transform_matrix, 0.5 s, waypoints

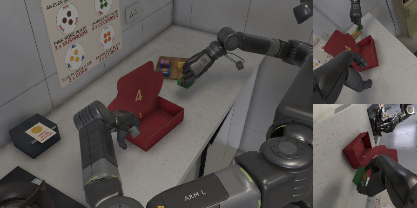R 478 -197 125, 59 -2 -81, 2 100 -1, 29, tips 15 15 124, 15 74 125, 7 44 63, -10 42 56, -22 42 51. L 460 182 121, 2 -14 -99, -17 98 -14, 40, tips 15 -19 124, 24 -74 125, 6 -74 125, -10 -40 66, -21 -39 60. Base. Camera 14 676 777, 45 -65 -62, -82 -57 0
right matrix: -0.809 0.022 0.588 0.478 0.012 1.000 -0.021 -0.197 -0.588 -0.010 -0.809 0.125; gripper: 0.029; thumb: 0.015 0.015 0.124; index: 0.015 0.074 0.125; middle: 0.007 0.044 0.063; ring: -0.010 0.042 0.056; little: -0.022 0.042 0.051
left matrix: -0.985 -0.172 0.018 0.460 -0.172 0.976 -0.135 0.182 0.006 -0.136 -0.991 0.121; gripper: 0.040; thumb: 0.015 -0.019 0.124; index: 0.024 -0.074 0.125; middle: 0.006 -0.074 0.125; ring: -0.010 -0.040 0.066; little: -0.021 -0.039 0.060
base: 0.000 0.000 0.000

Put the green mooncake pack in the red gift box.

right matrix: -0.806 0.085 0.585 0.519 0.069 0.996 -0.049 0.007 -0.587 0.000 -0.809 0.108; gripper: 0.014; thumb: 0.015 0.027 0.123; index: 0.016 0.063 0.123; little: -0.021 0.041 0.052
left matrix: -0.985 -0.172 0.017 0.461 -0.173 0.975 -0.137 0.183 0.006 -0.138 -0.990 0.121; index: 0.024 -0.075 0.125; middle: 0.006 -0.075 0.125
